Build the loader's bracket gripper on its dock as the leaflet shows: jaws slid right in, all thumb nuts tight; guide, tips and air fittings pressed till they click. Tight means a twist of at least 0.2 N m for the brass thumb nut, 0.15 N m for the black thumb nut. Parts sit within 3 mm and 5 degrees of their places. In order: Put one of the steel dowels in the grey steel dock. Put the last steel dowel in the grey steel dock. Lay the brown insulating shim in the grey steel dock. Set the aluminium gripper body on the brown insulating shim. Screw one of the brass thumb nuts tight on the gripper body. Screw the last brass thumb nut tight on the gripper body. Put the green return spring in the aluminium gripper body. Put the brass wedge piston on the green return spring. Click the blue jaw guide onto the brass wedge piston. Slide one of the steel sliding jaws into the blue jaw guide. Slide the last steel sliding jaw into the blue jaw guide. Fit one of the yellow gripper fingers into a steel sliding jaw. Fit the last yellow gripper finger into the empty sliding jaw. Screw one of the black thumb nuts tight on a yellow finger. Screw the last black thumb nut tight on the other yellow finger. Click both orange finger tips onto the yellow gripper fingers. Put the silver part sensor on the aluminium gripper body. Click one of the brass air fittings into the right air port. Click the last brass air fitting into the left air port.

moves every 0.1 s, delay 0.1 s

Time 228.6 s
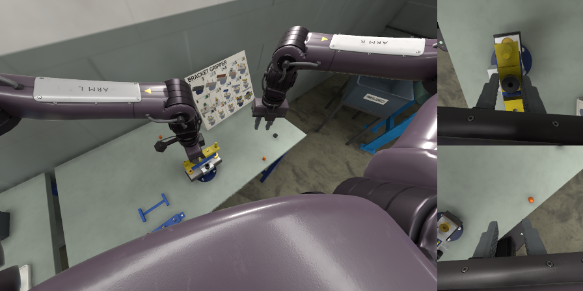C557 R543613345500600499600500496033e603529305 L477626317500600501440499580030e416529286

L500500498500446499500e502501501
L500499499500459499470
L499499499500481500500
L499500499500495500500
hold
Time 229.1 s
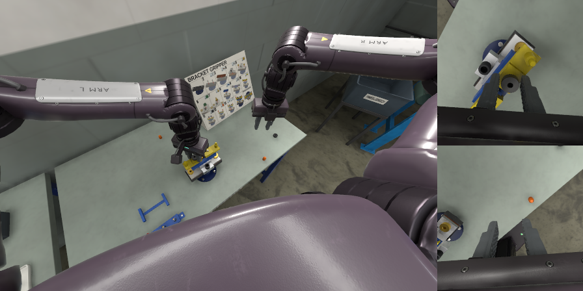C557 R543613345500600499600500496033e603529305 L477626317500600500406500533024e415530286

hold
hold
L500499498500513500500
L500499498500535500500e505490499
L500499498500549500500
L500499498500553500500
